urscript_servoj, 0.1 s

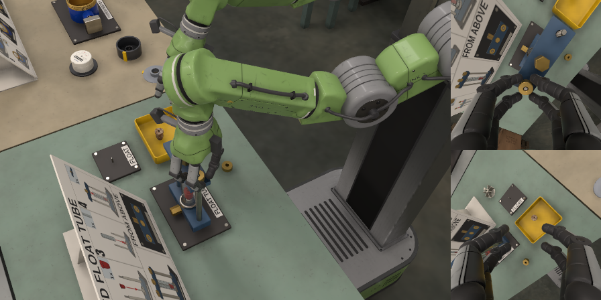R joints 0 -33 78 62 149 101 -76, 535 -198 182, 39 0 -92, -65 -70 -28, 54, tips 18 -35 146, 18 35 146, -18 35 147, -18 -35 147. L joints -16 33 14 67 118 151 163, 595 51 202, -1 0 -100, -87 -49 1, 11, tips 19 14 146, 18 -13 147, -18 -14 147, -18 13 147. Torso joints 848. Base. Camera 819 531 962, -31 -53 -79, -88 48 2
servoj([0.0021, -0.5780, 1.3605, 1.0873, 2.5965, 1.7685, -1.3314]) # right
rq_move(147) # right
set_thumb([0.018, -0.035, 0.146]) # right
set_index([0.018, 0.035, 0.146]) # right
set_middle([-0.018, 0.035, 0.147]) # right
set_ring([-0.018, -0.035, 0.147]) # right
servoj([-0.2757, 0.5829, 0.2368, 1.1649, 2.0543, 2.6311, 2.8393]) # left
rq_move(233) # left
set_thumb([0.019, 0.014, 0.146]) # left
set_index([0.018, -0.013, 0.147]) # left
set_middle([-0.018, -0.014, 0.147]) # left
set_ring([-0.018, 0.013, 0.147]) # left
set_torso([0.848])
set_base([0.000, 0.000, 0.0000])

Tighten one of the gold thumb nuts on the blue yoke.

set_thumb([0.018, -0.034, 0.146]) # right
set_index([0.018, 0.034, 0.146]) # right
set_ring([-0.018, -0.036, 0.147]) # right
servoj([-0.2758, 0.5826, 0.2372, 1.1649, 2.0547, 2.6307, 2.8368]) # left
rq_move(252) # left
set_thumb([0.019, 0.010, 0.146]) # left
set_index([0.018, -0.008, 0.147]) # left
set_middle([-0.018, -0.009, 0.146]) # left
set_ring([-0.018, 0.008, 0.147]) # left
set_base([0.000, 0.000, -0.0002])
